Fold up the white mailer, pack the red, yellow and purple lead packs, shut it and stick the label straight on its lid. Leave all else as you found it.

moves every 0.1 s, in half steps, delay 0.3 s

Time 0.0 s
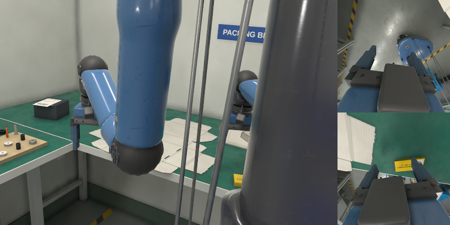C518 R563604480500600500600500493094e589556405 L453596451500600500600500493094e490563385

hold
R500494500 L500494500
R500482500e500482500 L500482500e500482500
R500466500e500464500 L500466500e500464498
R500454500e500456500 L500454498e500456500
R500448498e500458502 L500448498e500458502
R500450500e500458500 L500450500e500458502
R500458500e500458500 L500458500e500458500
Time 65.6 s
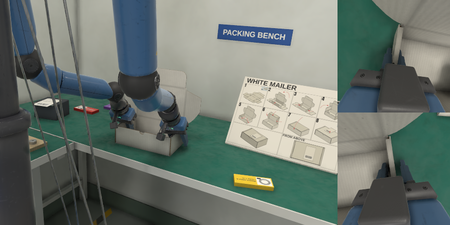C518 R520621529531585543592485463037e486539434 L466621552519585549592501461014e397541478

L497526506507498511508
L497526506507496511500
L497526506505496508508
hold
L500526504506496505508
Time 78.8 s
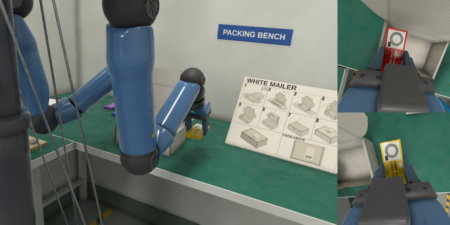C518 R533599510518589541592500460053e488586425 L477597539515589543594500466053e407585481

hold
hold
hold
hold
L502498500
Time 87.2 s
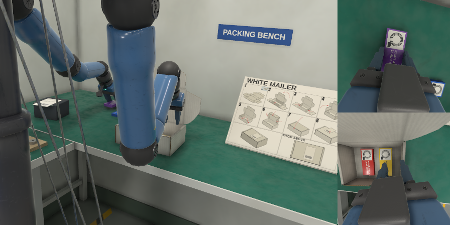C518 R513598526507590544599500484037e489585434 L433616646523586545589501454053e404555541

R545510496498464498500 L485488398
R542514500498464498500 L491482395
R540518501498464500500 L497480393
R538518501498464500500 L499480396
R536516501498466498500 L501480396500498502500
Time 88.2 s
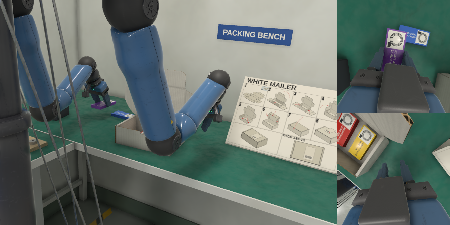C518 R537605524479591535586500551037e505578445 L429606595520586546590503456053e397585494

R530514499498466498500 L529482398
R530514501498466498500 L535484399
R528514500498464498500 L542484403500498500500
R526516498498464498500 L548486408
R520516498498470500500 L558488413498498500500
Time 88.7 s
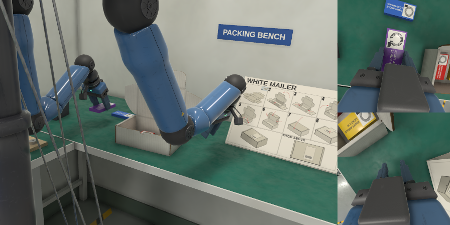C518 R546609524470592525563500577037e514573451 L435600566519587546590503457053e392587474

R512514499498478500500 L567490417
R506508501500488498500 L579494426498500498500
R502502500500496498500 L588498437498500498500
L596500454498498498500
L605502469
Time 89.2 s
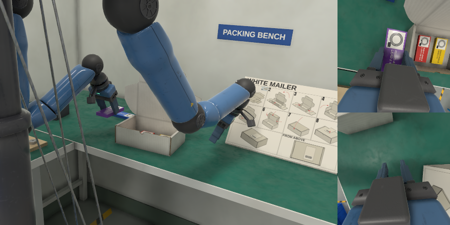C518 R552613524465592514539501592037e519567457 L451596542518587546591503459053e388587471

L608506485
L604508499500498498500
L590510508
L569510512
L539506509
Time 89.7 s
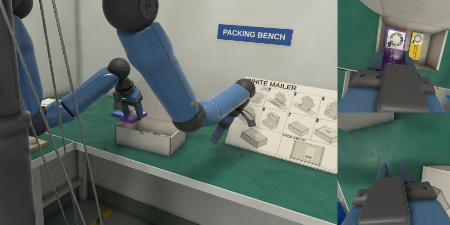C518 R552613524465593514539500592037e519567457 L478597533518587546592502461053e406586479

L512502503498500498500
hold
L500500500
L500504500
L498528502
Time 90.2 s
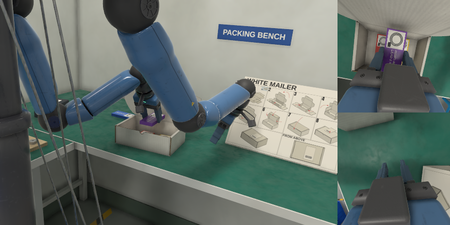C518 R552613524465593514539500592037e519567457 L490599535519587546592500462053e413584482

L496554502502502500500
L496564500502502498500
L496562500
L498546500
L500532498
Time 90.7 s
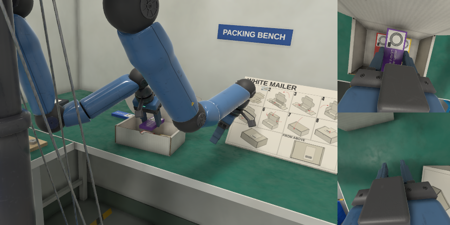C518 R552613524465593514539500592037e519567457 L490607536519586546592501461053e408585480

L500518498
L500510500
hold
hold
L500500500
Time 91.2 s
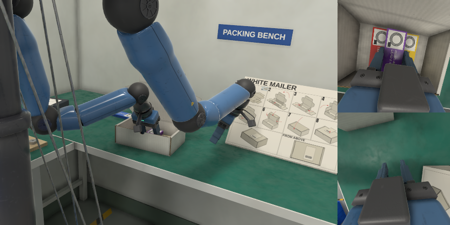C518 R552613524465593514539500592037e519567457 L490617535520586547592500461053e406586479

hold
L500500500500500500522
hold
hold
hold
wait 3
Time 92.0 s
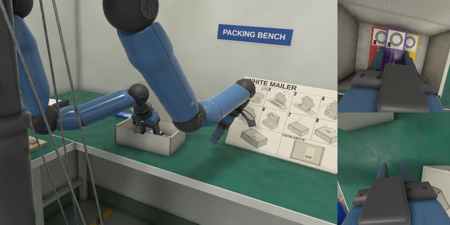C518 R552613524465593514539500592037e519567457 L490618536520586546592500461057e406586479

hold
L498498500
L498492500
L500488500
hold
L500496500
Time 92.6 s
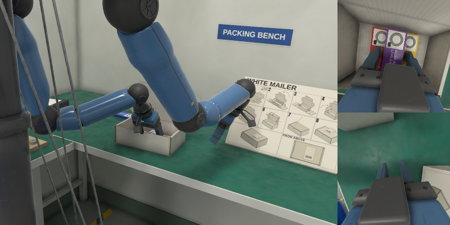C518 R552613524465593514539500592037e519567457 L490617536520586546592500461075e406586479

hold
hold
hold
R500494500 L500494498
R500484500e500484500 L500484498e502484500
R500472500e500470500 L500472500e502470500
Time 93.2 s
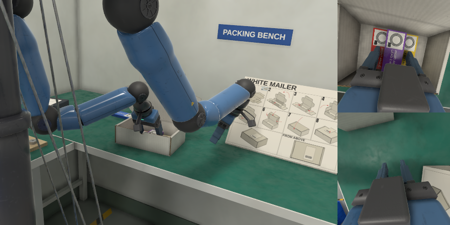C518 R552613524465593514539500592037e519567457 L490616536520586546592500461075e406586479

R500462500e500462500 L500464500e502462500
R498454500e500460500 L500456500e502460500
R500448500e500458500 L500448500e504458502
R500454500e500460500 L498452500e502460500
R500460500e500460500 L500460500e500460500
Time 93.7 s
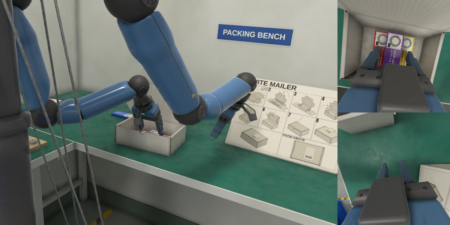C518 R552605524465593514539500592037e519560457 L490608536520586546592500461075e407578479

R500462500e500460500 L500462500e500460500
R500460500e500460500 L500458500e502460500
R500460498e500460500 L500460500e500460500
R500460498e500460500 L500462500e500460500
R500460500e500460500 L498460498e500460500
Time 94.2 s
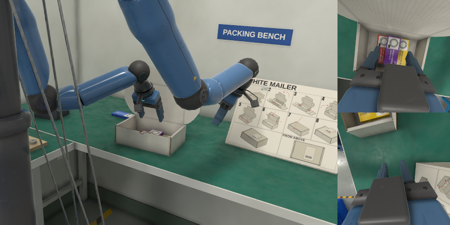C518 R552593524465593514539500592037e519548457 L490596536520586546592500461075e407567480

R498458500e500460500 L498458498e500460500
R498458500e500460500 L500460500e502460500
R500462500e500460500 L500462500e502460500
R500462500e500460500 L500460500e502460500
R500460500e500460500 L500460500e502460500
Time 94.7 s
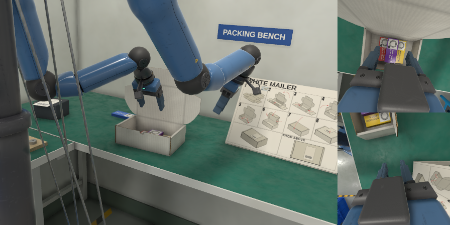C518 R552581524465593514539500592037e519537457 L490584535520586546592500461075e407555480

R500460500e500460500 L500460500e502460500
R500460500e500460500 L500460500e500460500
R500466500e500460500 L500466500e500460500
R500476500e498464498 L500476500e498462500
R498486498e498478498 L498486500e498478500
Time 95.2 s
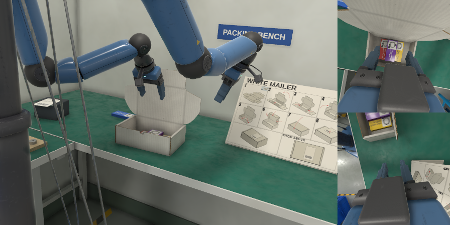C518 R552570524465593514539500592037e519526457 L490573536520586546592500461075e407544480

hold
R500498500
hold
hold
hold
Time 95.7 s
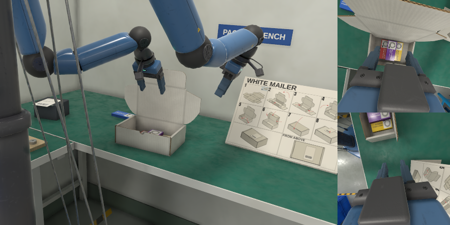C518 R552567524465593514539500592037e519521456 L490570536520586546592500461075e406539479

R491496513499500494500 L490490505500510498462
R479494528497500488500 L477484510502520496500
R459496539497500484500 L460488519502526496500
R442502539496500482500 L450492526503532494500
R447518528495500484500 L449494528505536492500
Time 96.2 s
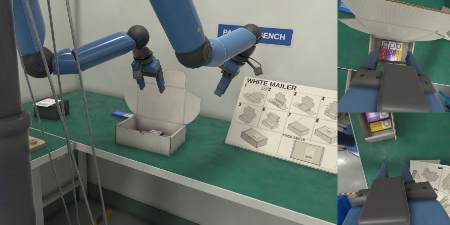C518 R550567527469594513539500592037e517521458 L488568537525586545589499454075e403540478

R467528513497500490500 L452494526505536492500
R486522503498500496500 L456494526505536494500
L458492526505536494500
R502500500500500500500 L460490527505536494500
L460492527505534494500
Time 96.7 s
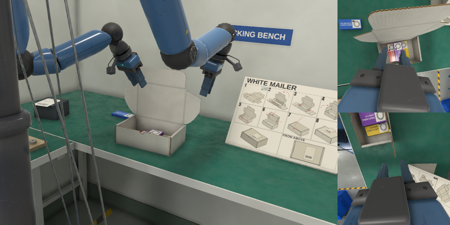C518 R539571533481598510539498592037e509524460 L474567544544582536568496427037e390541473

L457490528503534494500
L457492530503536494500
L461494533505536494500
L465498531505536494500
L471502534503536494500
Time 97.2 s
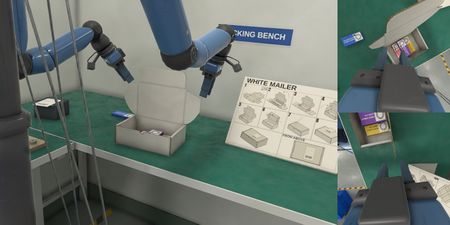C518 R539571533481598510539498592037e509524460 L462564552559578521539495408037e391541472

L475508536503536494500
L479512538503536494500
L482514541503536494500
L489518539503534494500
L491522535505534494500
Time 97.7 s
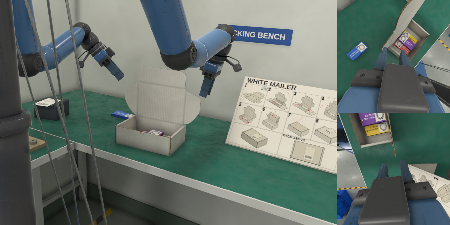C518 R539571533481598510539498592037e509524460 L454566561568574501505497400037e395540485

L496530526505536494500
L498536518503534494500
L497534510502528496500
L498526502502522496500
L498514498502512498500
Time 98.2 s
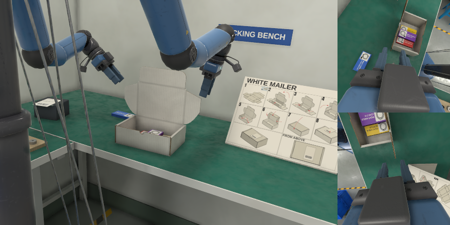C518 R539571533481598510539498592037e509524460 L452573570569569479471500404037e397535504

hold
hold
L500500500500500500500
hold
hold
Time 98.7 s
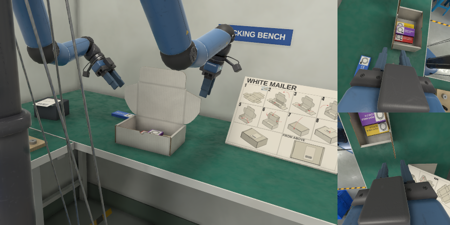C518 R539571533481598510539498592037e509524460 L452577570568568473461502408037e398534507

R487520509500500500494 L520518496500500500494
R475540516500502498500 L539534491
R471544516 L541538488
R475538514500500500500 L533532487
R481526508 L521522490
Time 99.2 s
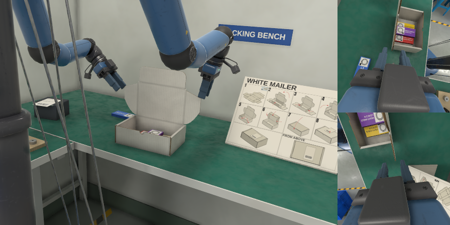C518 R536576535482598510539498592037e508524460 L456581569568568473461502408031e399534508

R490514503 L512512495
hold
R498500500 L500500498
hold
hold
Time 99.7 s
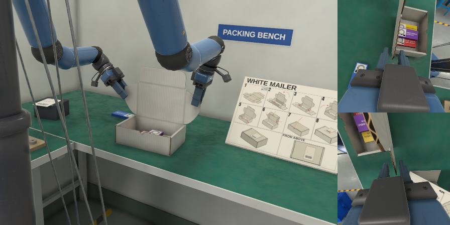C518 R532582537482598510539498592031e506524461 L462586567568568473461502408031e401534507

L500498500
hold
hold
L500498500
hold
hold
hold
R500500500500500500470 L498498500500500500470
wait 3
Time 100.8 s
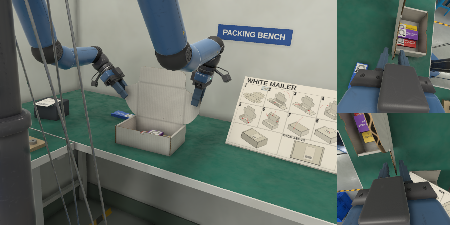C518 R532582537482598510539498592031e506524461 L462586567568568473461502408031e401534507

hold
hold
hold
hold
R498500496500506500500 L500500496500494500500
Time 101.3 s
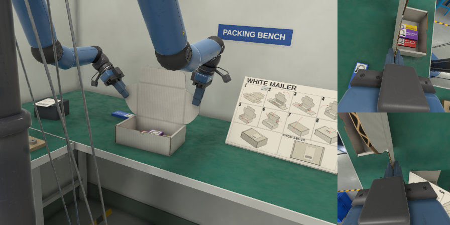C518 R532582538482598510539498592007e506524461 L462586567568568473461502408006e401534507

R497500492500516500500 L499500492500484500500
R493500487502526500500 L497500488502474498500
R491500485502534500500 L495500484502468498500
R489500485502536500500 L496500482502464498500
R489500487502536500500 L498502482502462498500
R489500489502538500500 L500502482502462498500
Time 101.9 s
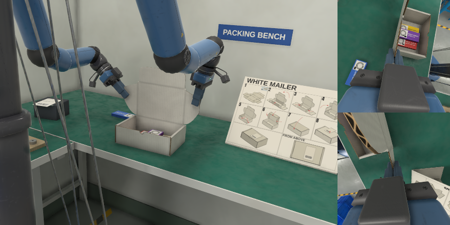C518 R531582536483598513552497585007e503528456 L461586566571568483475503403006e398537497

R489500489502538500500 L502502482500464496500
R487500489502536500500 L504502482500464496500
R487500491502536502500 L504502482502464498500
R485500491502538502500 L506502482502464498500
R485500493504538502500 L506502482502464496500
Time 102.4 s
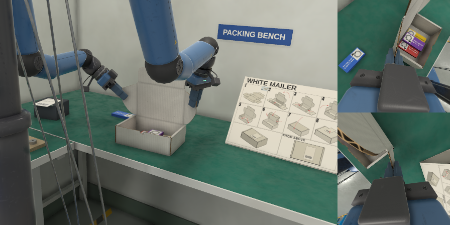C518 R529582532489597521579495562007e498533448 L461586561574566510510504401006e393541477

R484502495504536502500 L505504484502462496500
R484502495504536502500 L507504485500462498500
R484500495504536502500 L507504485500464498500
R484500497502536502500 L509504485500464496500
R484502499502536502500 L509504485500464496500
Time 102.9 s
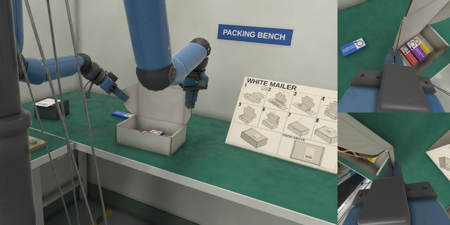C518 R525583530497596526595495530007e494536441 L462587557567564537545505411006e386540463

R484502499504536502500 L511504487502464496500
R484502499504536502500 L511504487502464496500
R484502501504534502500 L513504487500466496500
R484504499506534503500 L511506487503466494500
R482506496512534501500 L509510487509466493500
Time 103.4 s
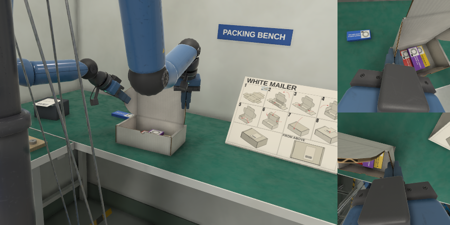C518 R521583529505595530600496494007e490538437 L464587553552561559573503432006e379539461

R483508492516530499500 L507512485513468491500
R483510490518528498500 L507514485515472489500
R483514488522524496500 L505518484519476486500
R483518485529518494500 L501520484523480484500
R488522481531510493500 L497522484527488484500
